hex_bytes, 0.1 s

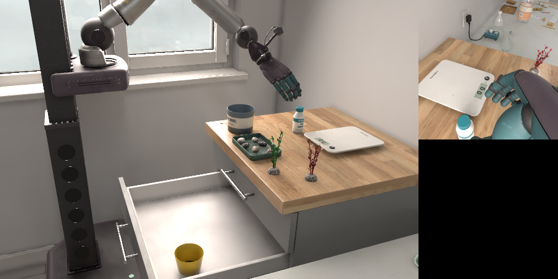R 282 384 1294, 48 86 20, 38 0 -93, 62, tips 15 8 124, 21 85 126, 4 85 125, -12 86 122, -27 88 109. Camera 823, 0 40 92, 100 0 0

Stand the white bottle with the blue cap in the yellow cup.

7FB8018548008008007357FF8228008007E08008007E08008007E18008007ED800
